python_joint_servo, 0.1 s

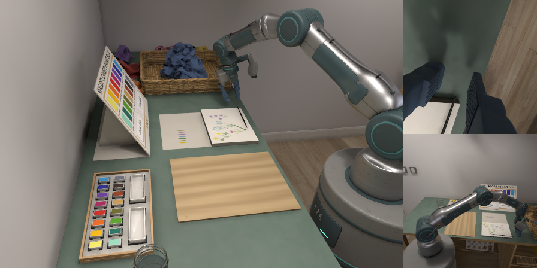R joints 65 60 60 -19 66 -147, 261 -664 46, -30 -5 -95, -95 -1 30, 34. Torso joints 161. Base. Camera 654 554 671, -16 -82 -55, -98 17 4
arm.servo_j([1.134, 1.039, 1.053, -0.323, 1.149, -2.571])
arm.gripper.move(0.034)
torso.move(0.161)
base.move(0.000, 0.000, 0.000)

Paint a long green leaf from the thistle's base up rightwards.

arm.servo_j([1.159, 0.989, 1.017, -0.308, 1.247, -2.537])
